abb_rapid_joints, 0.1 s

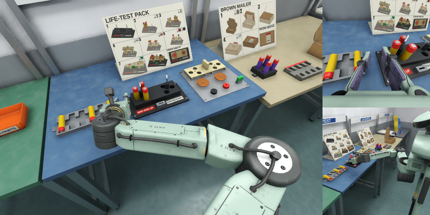R joints 76 93 -88 133 30 -75 -101, 786 -125 73, 86 -26 -44, -26 -96 6, 28. Torso joints 600. Base. Camera 302 -112 517, 63 -23 -74, -40 -92 -5
MoveAbsJ [76.3,92.9,-88.3,132.6,30.1,-74.6,-100.9], vmax, fine, tool0;
g_MoveTo 28.4;
Set_torso [600.4];
Set_base [0.0,0.0,0.0];

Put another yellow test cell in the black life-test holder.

MoveAbsJ [69.8,95.9,-85.6,124.4,43.9,-74.4,-106.4], vmax, fine, tool0;
Set_base [0.0,-0.2,0.0];
